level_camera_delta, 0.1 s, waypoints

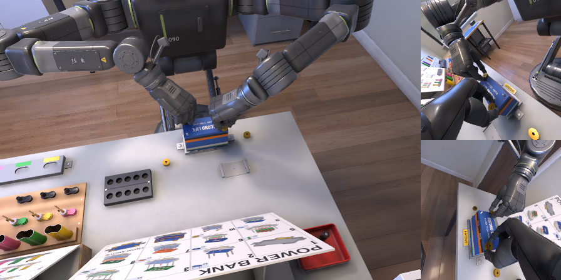R -90 567 475, 1 100 0, 90 0 -44, 6, tips 13 33 124, 15 63 125, 7 45 63, -10 43 56, -22 42 51. L 20 568 455, 0 100 0, 99 0 -10, 4, tips 19 -33 124, 17 -60 125, 7 -45 62, -10 -43 56, -22 -42 51. Base. Camera 669, -3 82 58, 100 3 0

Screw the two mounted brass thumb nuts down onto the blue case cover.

R499501499499507500494t503519493i503481493m500500500r500500500l501500500 L500501500500507500496t498479492i502518493m500500500r500500500l501501501 B500500500
